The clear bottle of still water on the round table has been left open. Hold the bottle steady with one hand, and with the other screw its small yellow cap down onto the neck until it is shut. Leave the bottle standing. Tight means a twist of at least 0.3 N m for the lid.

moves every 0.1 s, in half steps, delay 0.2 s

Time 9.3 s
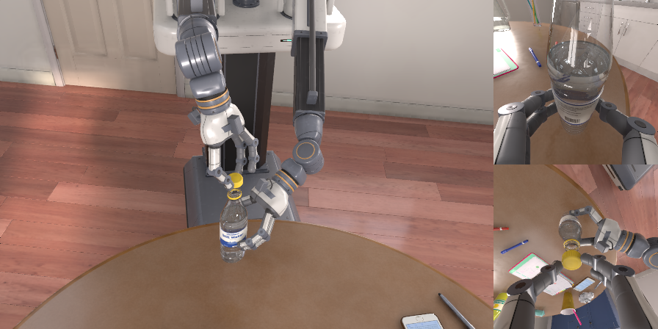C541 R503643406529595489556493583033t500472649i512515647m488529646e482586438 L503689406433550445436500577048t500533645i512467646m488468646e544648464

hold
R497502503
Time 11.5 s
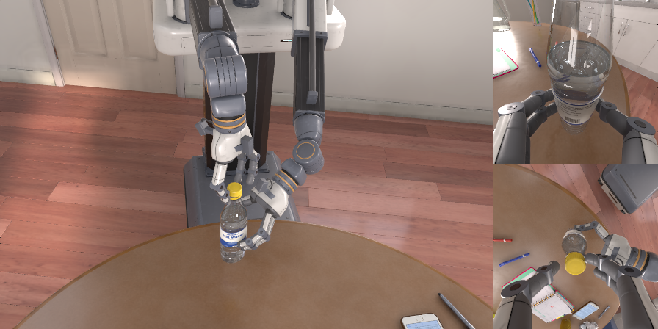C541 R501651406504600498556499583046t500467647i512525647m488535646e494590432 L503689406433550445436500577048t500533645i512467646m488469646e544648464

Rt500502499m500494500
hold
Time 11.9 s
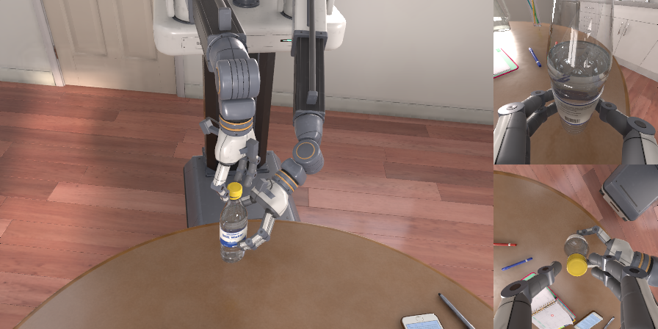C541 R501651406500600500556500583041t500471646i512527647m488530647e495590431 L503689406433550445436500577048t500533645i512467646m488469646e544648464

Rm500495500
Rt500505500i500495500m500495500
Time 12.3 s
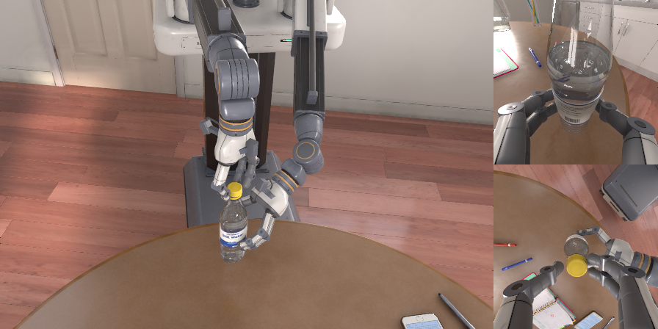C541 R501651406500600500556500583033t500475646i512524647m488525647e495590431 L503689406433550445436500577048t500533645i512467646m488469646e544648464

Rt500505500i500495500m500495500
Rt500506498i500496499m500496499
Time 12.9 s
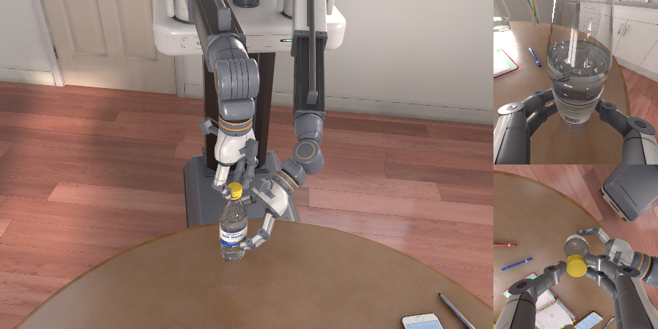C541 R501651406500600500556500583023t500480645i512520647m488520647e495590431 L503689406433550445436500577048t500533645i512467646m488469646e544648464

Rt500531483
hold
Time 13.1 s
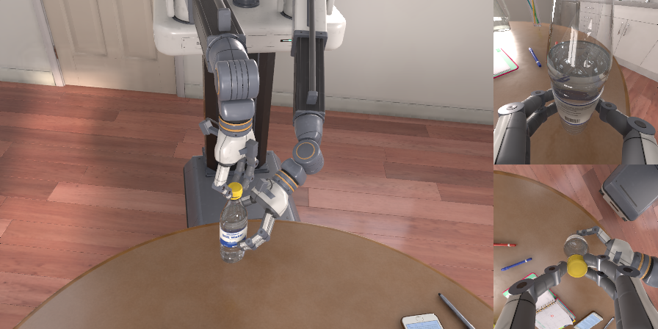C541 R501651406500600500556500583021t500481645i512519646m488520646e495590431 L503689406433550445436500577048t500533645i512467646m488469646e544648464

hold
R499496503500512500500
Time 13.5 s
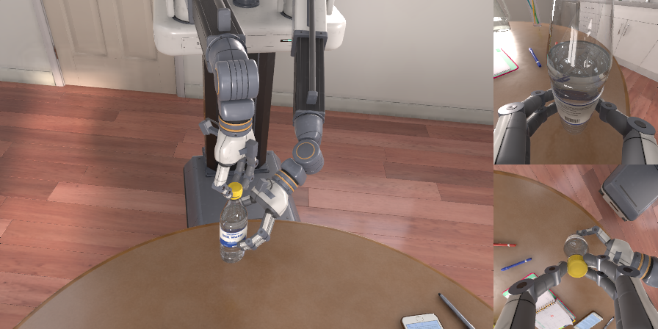C541 R501651406500600500556500583021t500481645i512519646m488520646e495590431 L503689406433550445436500577048t500533645i512467646m488469646e544648464

R499500503498594501500
R499500503498616501500
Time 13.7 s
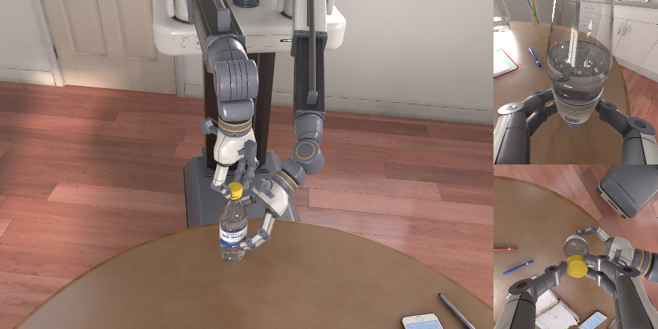C541 R501651406500600501564499577021t500481645i512519646m488520646e495590430 L503689406433550445436500577048t500533645i512467646m488469646e544648464

R499500504501624502500
R501500502501626502500
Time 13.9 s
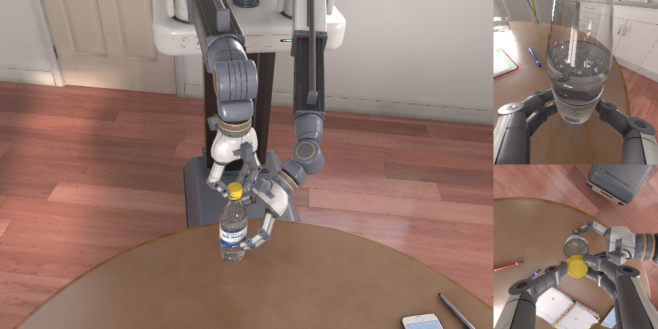C541 R501651406500600500589500545021t500481645i512519646m488520646e495591431 L503689406433550445436500577047t500533645i512467646m488469646e544648464

R501500502500626500500
R501500502500628500500
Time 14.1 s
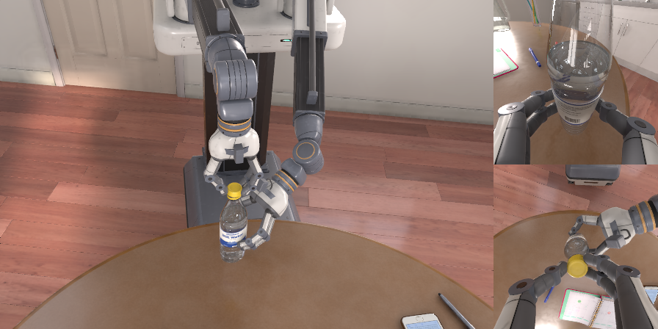C541 R501651406500600500599500514021t500481645i512519646m488520646e495591431 L503689406433550445436500577047t500533645i512467646m488469646e544648464

R499500504500628500500
R501500504503626501500
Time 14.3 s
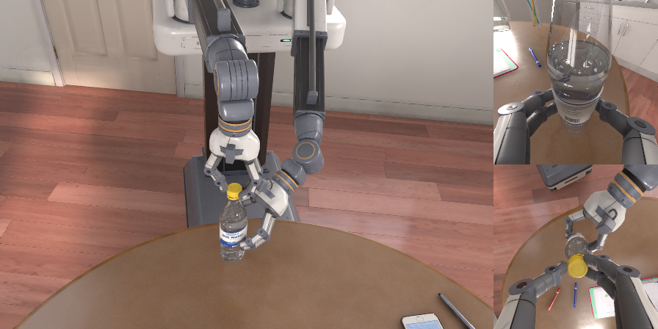C541 R501651406500600500596500471021t500481645i512519646m488520646e495591431 L503689406433550445436500577047t500533645i512467646m488469646e544648464

R501500504502626499500
R501500502500628500500
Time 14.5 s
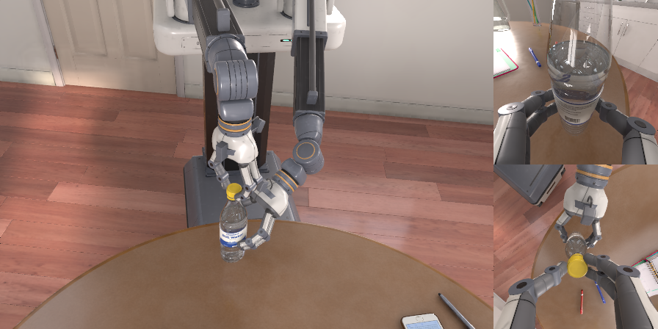C541 R501652406500600500566500425021t500481644i512519646m488520646e495591431 L503689406433550445436500577047t500533645i512468646m488469646e544648464

R501500502500628500500
R501500502502626499500
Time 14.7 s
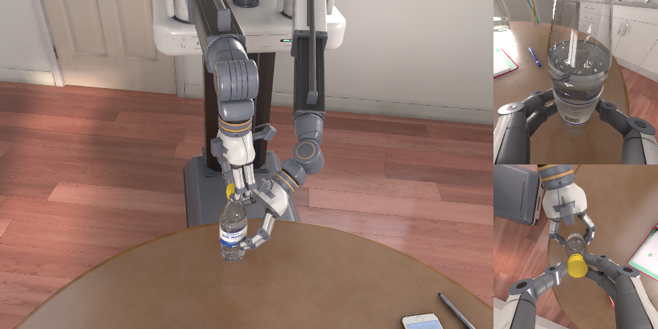C541 R501652406500600500528500404021t500481644i512519646m488520646e495591431 L503689406433550445436500577047t500533645i512468646m488469646e544648464

R501500502502626499500
R501500502503626501500
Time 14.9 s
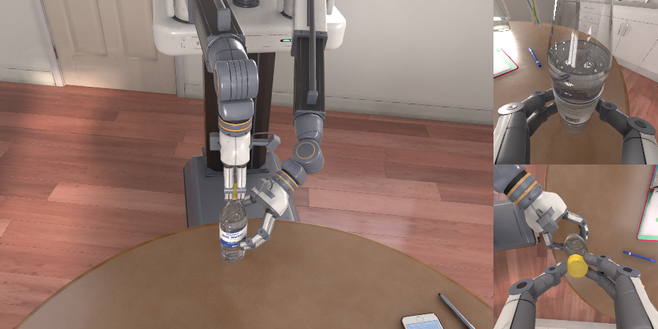C541 R501652406500600499495499400021t500481644i512519646m488520646e495591431 L503689406433550445436500577047t500533645i512468646m488469646e544648464

R501500502501628502500
R501500502500626500500
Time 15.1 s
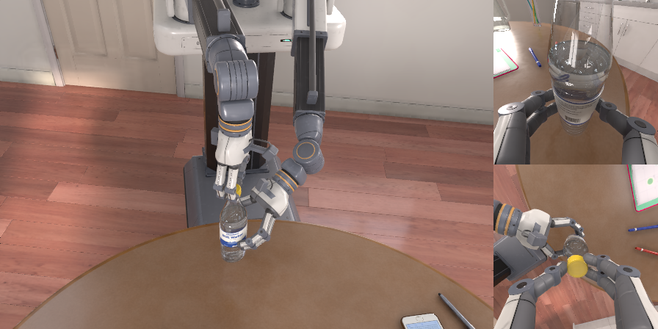C541 R501652406500600500454500411021t500481644i512519646m488520646e495591431 L503689406433550445436500577047t500533645i512468646m488469646e544648464

R501500502500626500500
R501500502501620497500
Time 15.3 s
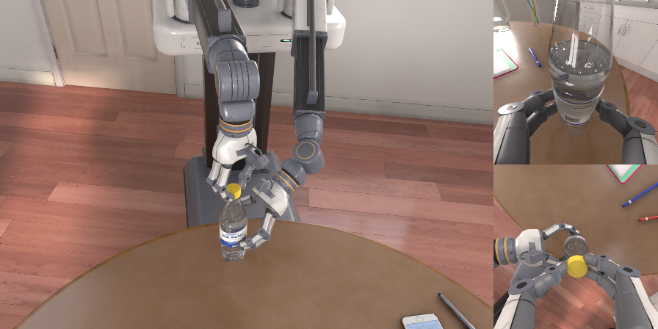C541 R501652406499600500414499449021t500481644i512519646m488520646e495591431 L503689406433550445436500577047t500533645i512468646m488469646e544648464

R501500502502614499500
R499500503500602500500
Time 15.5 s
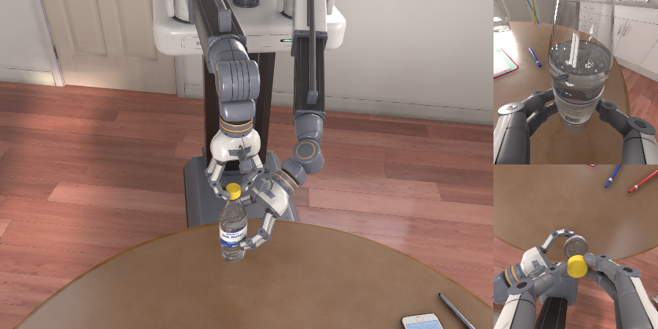C541 R501652406499600500401499489021t500481644i512519646m488520646e495591431 L503689406433550445436500577047t500533645i512468646m488469646e544648464

R501500502500588500500
R501500502499568498500
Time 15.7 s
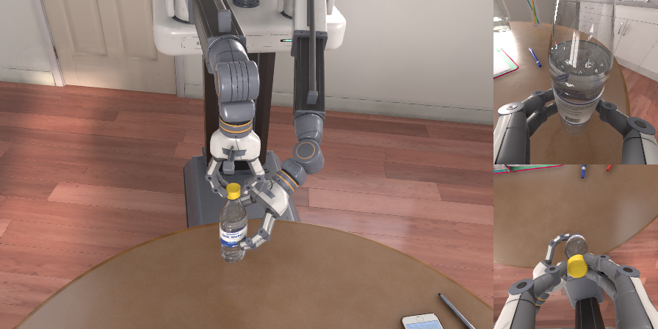C541 R501652406500600500402500518021t500481644i512519646m488520646e495591431 L503689406433550445436500577047t500533645i512468646m488469646e544648464

R501500502500546500500
R499500503500526500500
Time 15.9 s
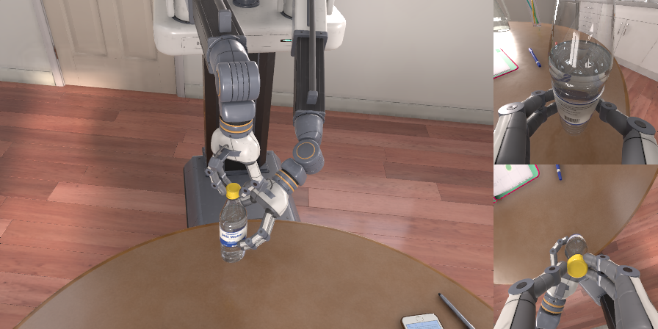C541 R501652406500600500412500548021t500481644i512518646m488520646e495591431 L503689406433550445437500577047t500533645i512468646m488469646e544648464

R499500503500512500500
Rt500530484i500476489m500473488
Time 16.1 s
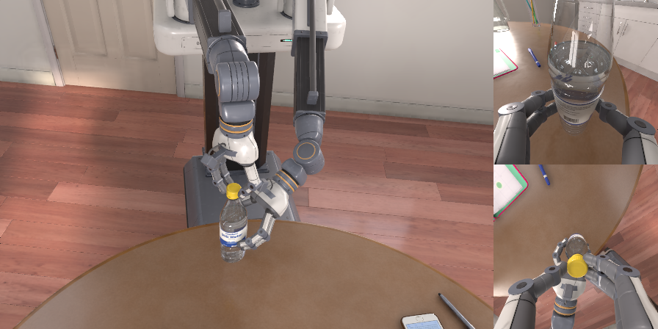C541 R501652406500600500421500562021t500481644i512518646m488520646e495591431 L503689406433550445437500578047t500532645i512468646m488468646e544648464

hold
hold
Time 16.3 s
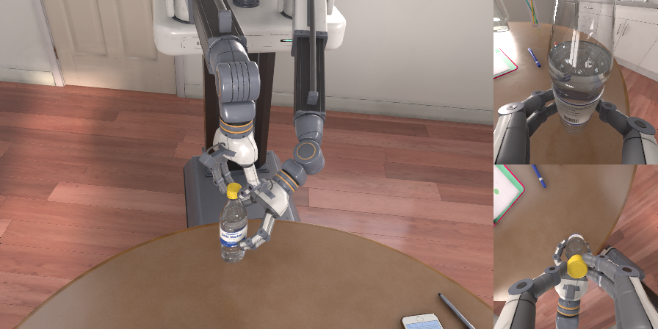C541 R501652406499600500424500566021t500481644i512517646m488520646e495591430 L503689406433550445437500578047t500532645i512468646m488468646e544648464

R501500502499514498500
R501500502499524498500
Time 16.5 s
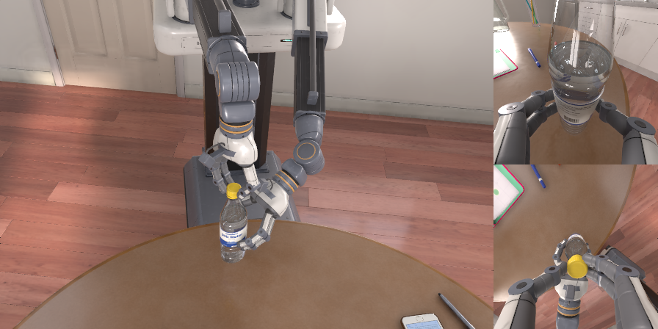C541 R501652406499600500424499566021t500481644i512517646m488520646e495591430 L503689406433550445437500578047t500532645i512468646m488468646e544648464

R499500503500520500500
hold
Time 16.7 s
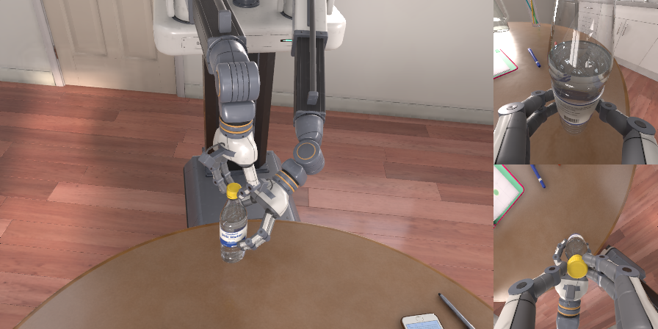C541 R501652406500600500426500567021t500481644i512517646m488520646e495591430 L503689406433550445437500578047t500532645i512468646m488468646e544648464

hold
hold
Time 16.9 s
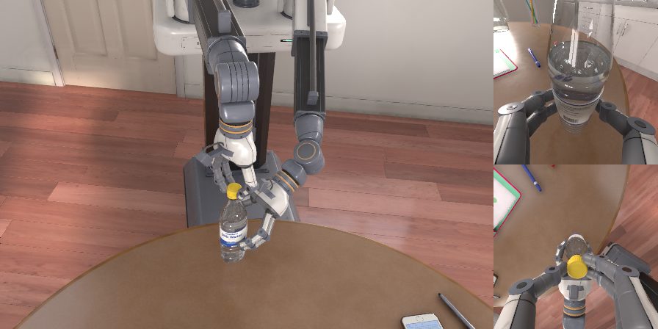C541 R501652406500600500431500573020t500481644i512517646m488520646e495591430 L503689406433550445437500578047t500532644i512467646m488468646e544648464

Rt500516494i500488496m500485495 Lt500492499i500507499m500508498
R501498504t500501500i500500501m500499500 Lt500499500i500501500m500500501
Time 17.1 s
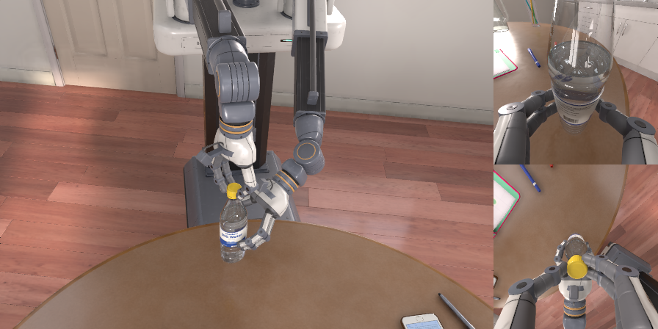C541 R501652406499600500432499573020t500481644i512517646m488520646e495591430 L503689406433550445437500578047t500532644i512467646m488468646e544648464

Rt500499500i500501500m500501500 Lt500501500i500499500m500499500
Rt500498500i500503500m500502500 Lt500503500i500497500m500498500
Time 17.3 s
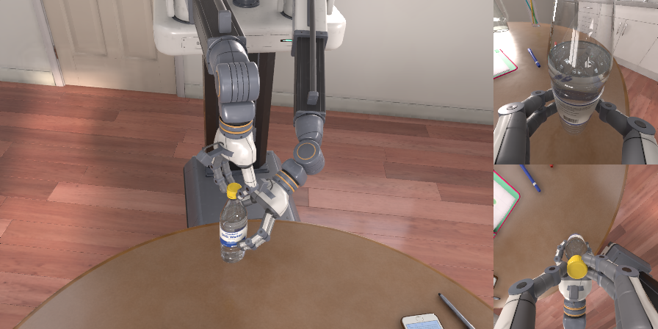C541 R501652406499600500432499573021t500481645i512517646m488521646e495591430 L503689406433550445437500578047t500532645i512467646m488468646e544648464

Rt500497500i500504500m500503500 Lt500503500i500497500m500497500
Rt500492500i500511500m500507500 Lt500508500i500493500m500493500
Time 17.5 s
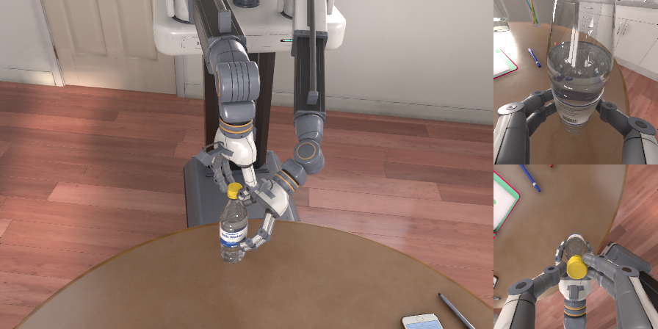C541 R501652406500600500432499573024t500479645i512517646m488522647e495591431 L503689406433550445437500577051t500534645i512466647m488466647e544648464

Rt500483500i500518500m500513500 Lt500516501i500485500m500484500
Rt500487500i500514500m500511500 Lt500518501i500484500m500483500
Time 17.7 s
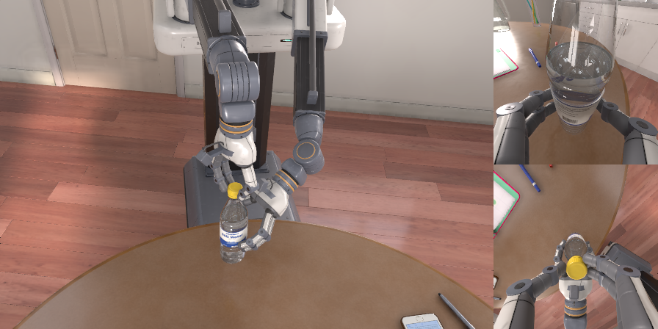C541 R501652406500600500432500574028t500477645i512520646m488524647e495591431 L503689406433550445436500577055t500536645i512463647m488464647e544648464

Rt500493500 Li500488500
hold
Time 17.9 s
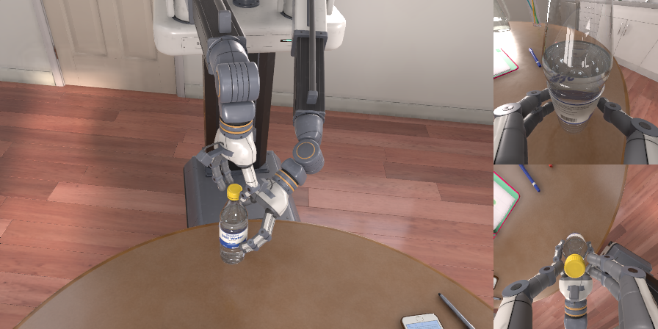C541 R501652406500600500432500574041t500470645i512527646m488529647e495591431 L503689406433550445436500577067t500542645i512458647m488458647e544648464

Rm500501500
hold
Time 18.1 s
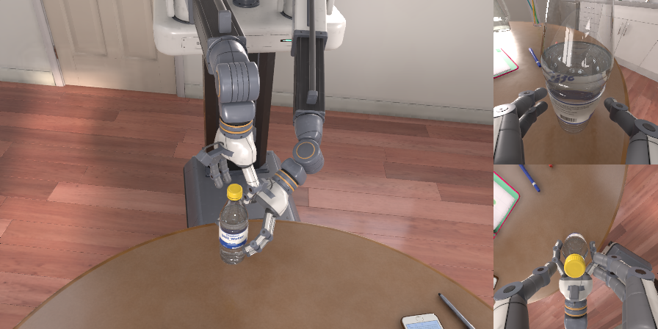C541 R501652406500600500432500574055t500463645i512535646m488535647e495591431 L503689406433550445436500577089t500554646i512448647m488447647e544648464

hold
hold
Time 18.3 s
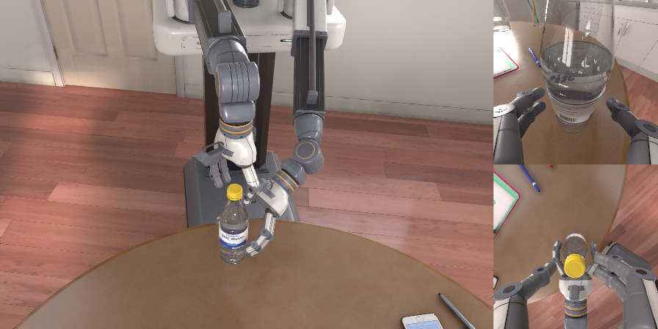C541 R501652406500600500432500574055t500463645i512535646m488536647e495591431 L503689406433550445436500577091t500555646i512447647m488446647e544648464

hold
R498496501
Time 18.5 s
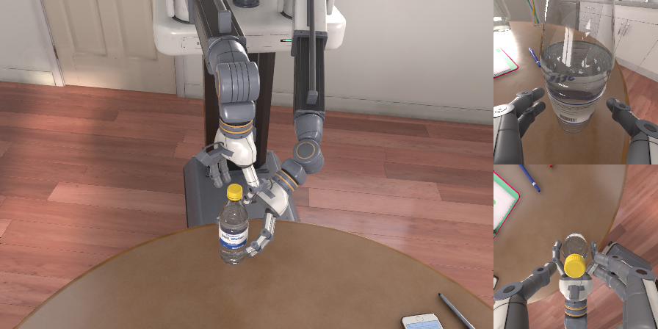C541 R501652406500600500432500574055t500463645i512535646m488536647e495591431 L503689406433550445436500577092t500555646i512447647m488446647e544648464

hold
R501494502
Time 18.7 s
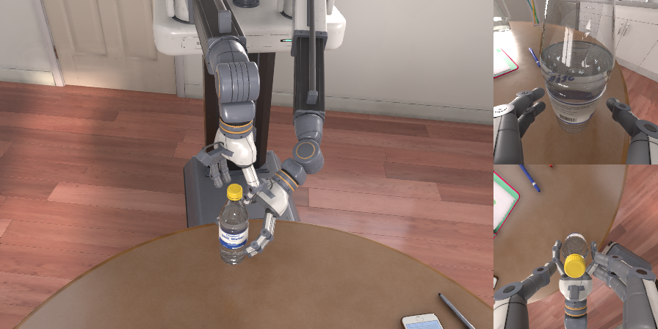C541 R501652406500600500432500574055t500463645i512535646m488536647e495591431 L503689406433550445436500577092t500555646i512447647m488446647e544648464

R501490504 L501496502
R499480504 L503496503
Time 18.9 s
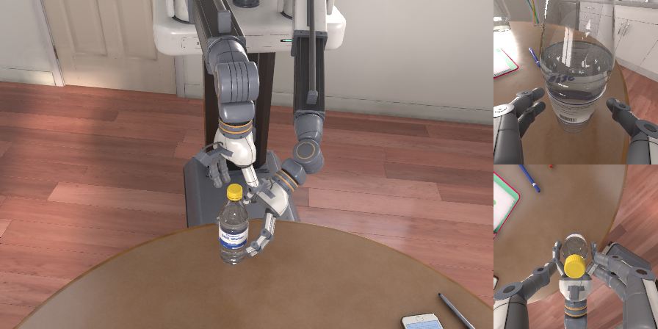C541 R501652406500600500432500574055t500463645i512535646m488536647e495591431 L503689406433550445436500577092t500555646i512447647m488446647e544648464

R497468509 L507494508
R497454516 L515490514
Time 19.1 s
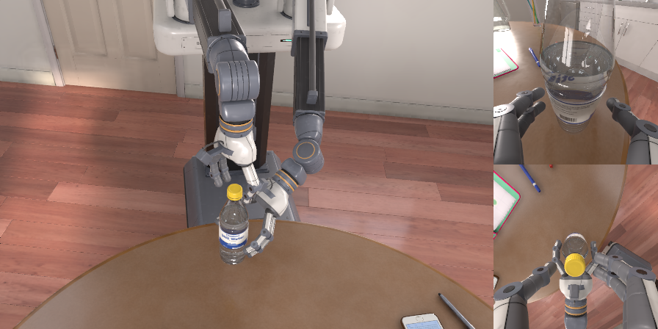C541 R501651406500600500432500574055t500463645i512535646m488536647e495591431 L503689406433550445436500577092t500555646i512447647m488446647e544648464

R496444527 L527482525
R494442533 L541474535
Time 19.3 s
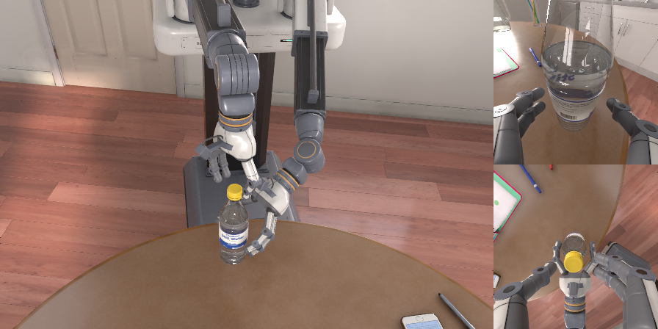C541 R501648407500600500432500574055t500463645i512535646m488536647e495588431 L504688407433550445436500577092t500555646i512447647m488446647e545648464

R492446542 L549470541
R492454547 L551470542
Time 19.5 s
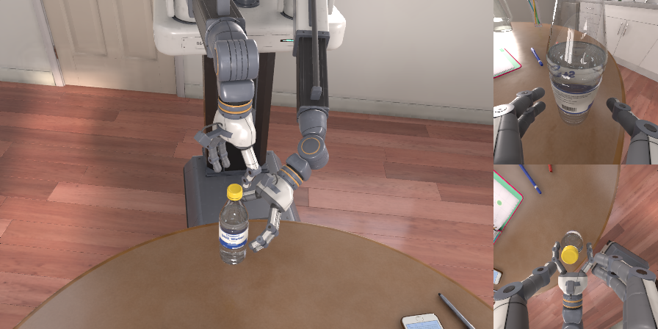C541 R500642409500600500432500574055t500463645i512535646m488536647e495584433 L507687410433550445436500577092t500555646i512447647m488446647e547647467

R491464545 L546474538
R494474533 L535480531
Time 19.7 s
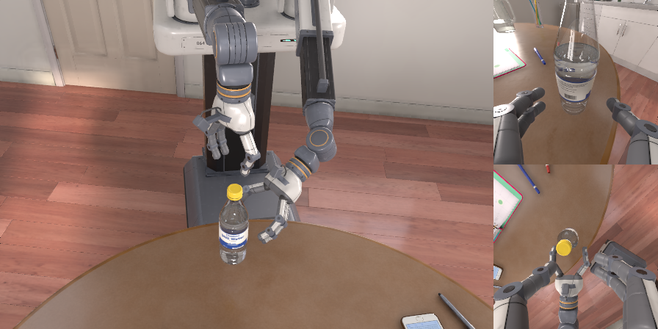C541 R499637414500600500432500574055t500463645i512535646m488536647e494580437 L513684414433550445436500577092t500555646i512447647m488446647e551644471

R496484520 L521486521
R497494509
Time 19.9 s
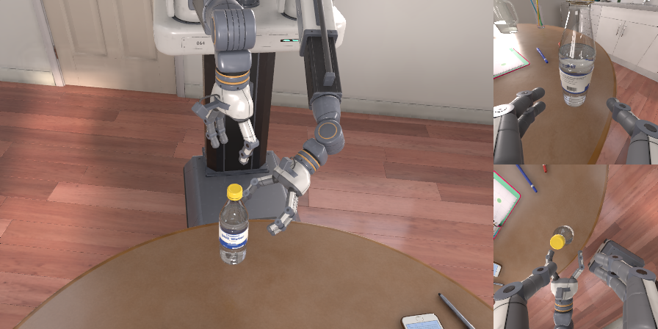C541 R499634418500600500432500574055t500463645i512535646m488536647e493577442 L517682418433550445436500577092t500555646i512446647m488446647e555642475

R499498504
hold
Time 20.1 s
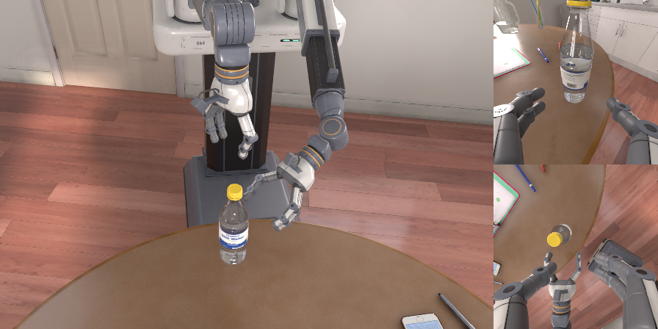C541 R498633419500600500432500574055t500463645i512535646m488536647e493575444 L519681419433550445436500577092t500555646i512446647m488446647e557641477

hold
hold
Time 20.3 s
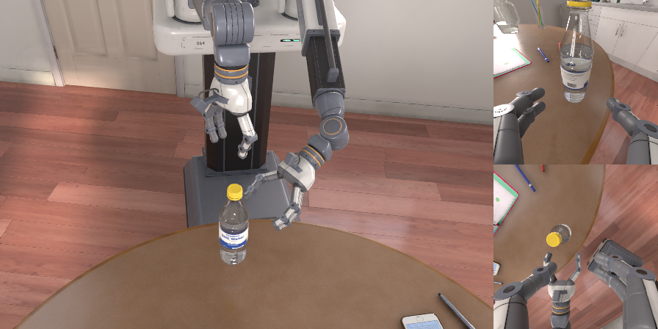C541 R498633419500600500432500574055t500463645i512535646m488536647e493575444 L519681419433550445436500577092t500555646i512446647m488446647e557641477

hold
hold
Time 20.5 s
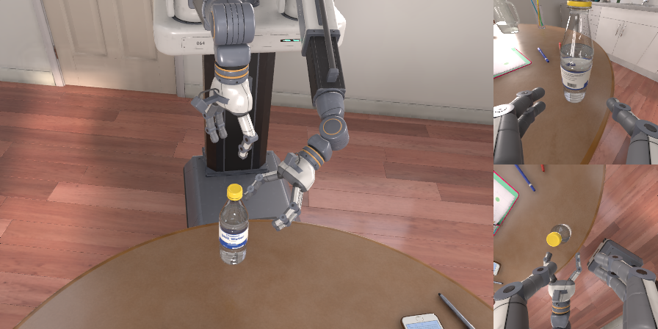C541 R498633419500600500432500574055t500463645i512535646m488536647e493575444 L519681419433550445436500577092t500555646i512446647m488446647e557641477

hold
hold
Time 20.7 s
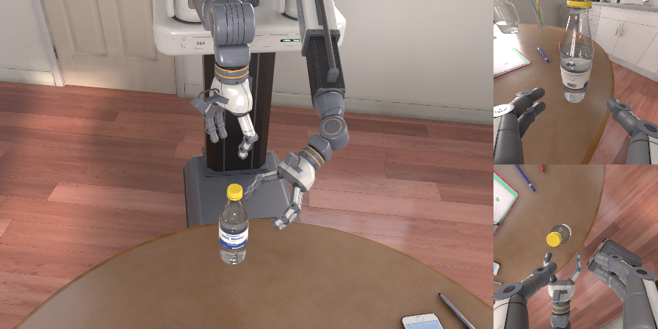C541 R498633419500600500432500574055t500463645i512535646m488536647e493575444 L519681419433550445436500577092t500555646i512446647m488446647e557641477

hold
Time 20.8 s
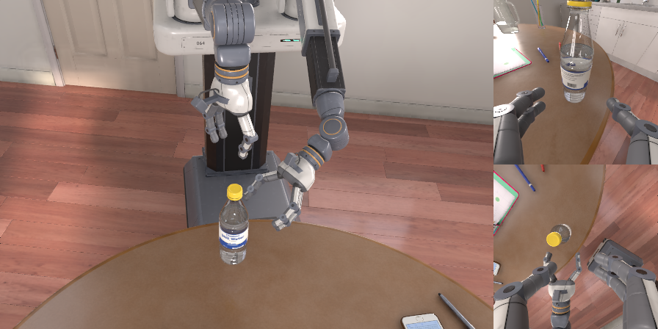C541 R498633419500600500432500574055t500463645i512535646m488536647e493575444 L519681419433550445436500577092t500555646i512446647m488446647e557641477

R499496503
done
